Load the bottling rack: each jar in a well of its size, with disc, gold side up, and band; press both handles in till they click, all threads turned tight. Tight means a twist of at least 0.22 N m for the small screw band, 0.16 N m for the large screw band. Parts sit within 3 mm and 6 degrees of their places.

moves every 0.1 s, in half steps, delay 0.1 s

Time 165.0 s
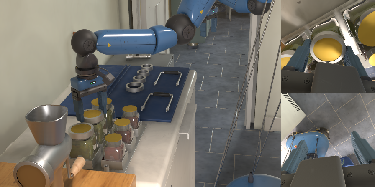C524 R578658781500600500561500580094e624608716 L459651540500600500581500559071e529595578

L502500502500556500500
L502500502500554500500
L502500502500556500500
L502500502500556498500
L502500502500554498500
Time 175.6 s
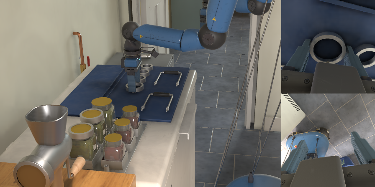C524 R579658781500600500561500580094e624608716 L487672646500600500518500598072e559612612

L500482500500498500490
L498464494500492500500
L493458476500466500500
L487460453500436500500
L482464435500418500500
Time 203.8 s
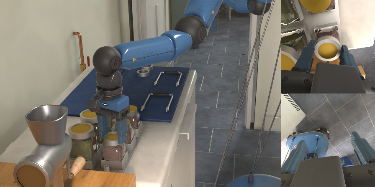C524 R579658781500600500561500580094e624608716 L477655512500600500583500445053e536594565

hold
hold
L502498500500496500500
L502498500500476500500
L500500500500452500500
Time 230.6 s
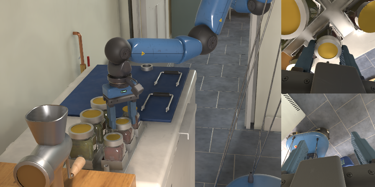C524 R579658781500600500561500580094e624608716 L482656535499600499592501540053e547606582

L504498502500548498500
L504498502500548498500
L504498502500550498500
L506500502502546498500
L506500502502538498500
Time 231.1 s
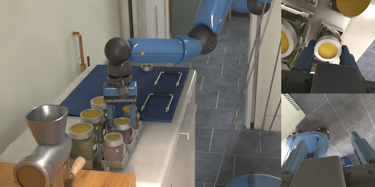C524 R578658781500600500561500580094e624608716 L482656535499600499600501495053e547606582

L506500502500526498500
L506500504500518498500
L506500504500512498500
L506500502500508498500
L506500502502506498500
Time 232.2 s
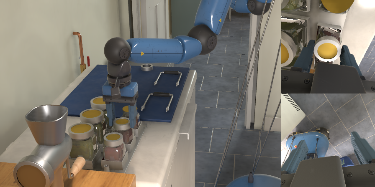C524 R578658781500600500561500580094e624608716 L482656535500600500597500476063e547605581

hold
L498498498
L498504498
L498514500
L500520500
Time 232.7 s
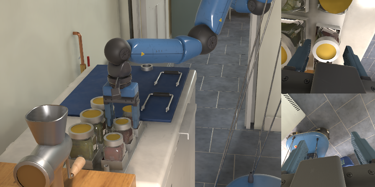C524 R579658781500600500561500580094e624608716 L482657535501600500597499475070e547605581

L502522500
L502518500
L500512500
L500506500
hold
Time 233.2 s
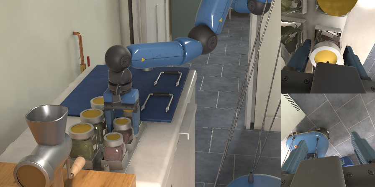C524 R579658781500600500561500580094e624608716 L483662535501600500597499475070e547606582

L500500500500500502475
hold
hold
hold
hold
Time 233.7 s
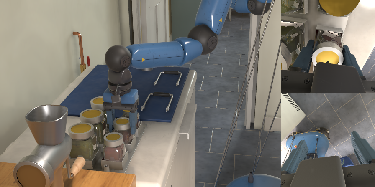C524 R579658781500600500561500580094e624608716 L482662535500600500597500475057e547606582

hold
L504500500500498498500
L504500500500492498500
L504500500500486500500
L504500500500482500500
L504500500500480498500
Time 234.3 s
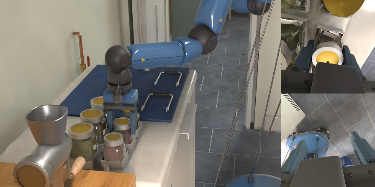C524 R578658781500600500561500580094e624608716 L482662535499600500598501482057e547606582

L504500500500480498500
L504500500500482498500
hold
hold
L504500500500498500513
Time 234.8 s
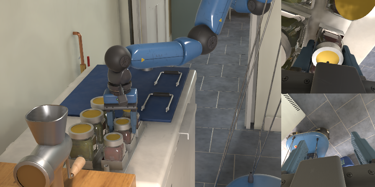C524 R579658781500600500561500580094e624608716 L482662535500600500600500496057e547606582

hold
hold
hold
hold
hold
L500482500
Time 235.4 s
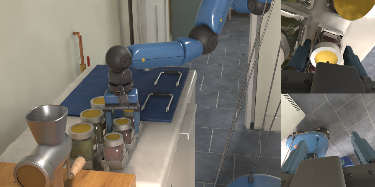C524 R579658781500600500561500580094e624608716 L483662535500600500600500497070e547606582

L500464502500500500496
L503452510500498500500
L507446526500496500500
L515458563500490502500
L523478597500482500500
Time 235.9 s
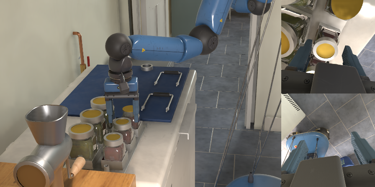C524 R579658781500600500561500580094e624608716 L483652538500600499600500498066e548606583

L526492614500478498500
L525498620498478498500
L523504623500478498500
L517508623500478500500
L511510623500480500500
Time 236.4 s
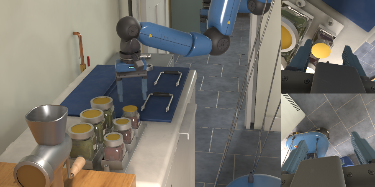C524 R579658781500600500561500580094e624608716 L490649568500600498598500518066e561612597

L509510625502480500500
L509508625504480498500
L509508625504480498500
L507510625502480498500
L507510625502480498500
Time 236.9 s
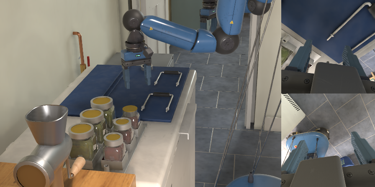C524 R579658781500600500561500580094e624608716 L493651602501600498593500536066e569613604

L507508625502480500500
L507508625502478500500
L507508627504478498500
L507508627504480498500
L509508625502480500500
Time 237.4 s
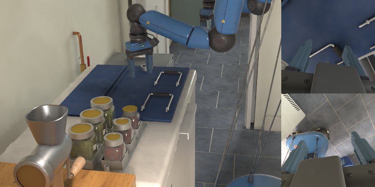C524 R579658781500600500561500580094e624608716 L495653637502600499584499554066e566613609

L509508625502478500500
L507508627502478500500
L507508627502478502500
L507508627502476502500
L509510625502476500500
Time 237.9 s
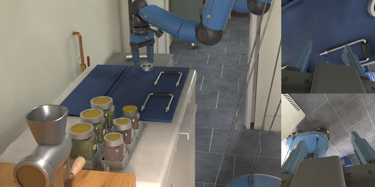C524 R579658781500600500561500580094e624608716 L497656671501600499571500570066e557610621

L509512619502476502500
L508514609502478502500
L506512578502482502500
L503508548502488502500
L501504522502494500500
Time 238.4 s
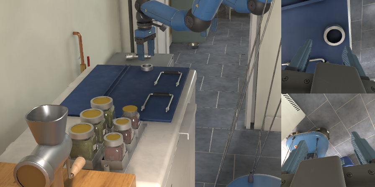C524 R579658781500600500561500580094e624608716 L499659700500600499555501584066e549602639

L500500506
L500500500
hold
L500502500
L500512500
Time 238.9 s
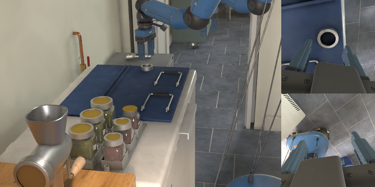C524 R579658781500600500561500580094e624608716 L499660703500600500553500585066e549601640

L500524500
L500536500
L498542500
L498536498
L500528498
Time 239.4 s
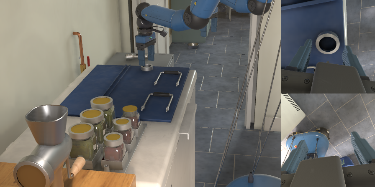C524 R579658781500600500561500580094e624608716 L499667703500600500553500585066e548601641

L502518500
L502510500500500500475
L500504500
L500502500
hold
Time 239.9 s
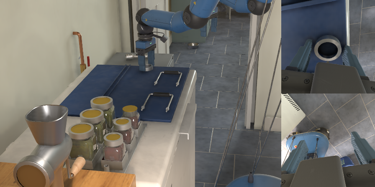C524 R579658781500600500561500580094e624608716 L499672703500600500553500585058e548600641

hold
hold
hold
L500484500
L498468494500494500500
L496462466500470500500
